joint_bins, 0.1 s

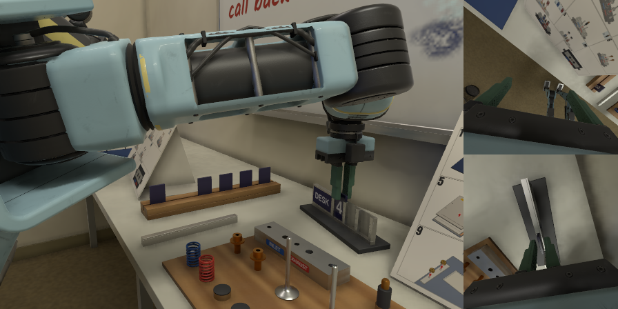R joints 136 48 -114 73 -77 80 -28, 607 -391 78, -2 0 -100, 77 -63 -1, 16. L joints -3 130 52 98 122 -92 38, 491 323 293, 0 0 -100, 0 -100 0, 110. Torso joints 315. Base. Camera -89 -581 322, 80 55 -23, 56 -83 0

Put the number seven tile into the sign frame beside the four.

131 128 129 129 128 131 131 37 128 128 128 128 128 128 128 255 128 128 128 128
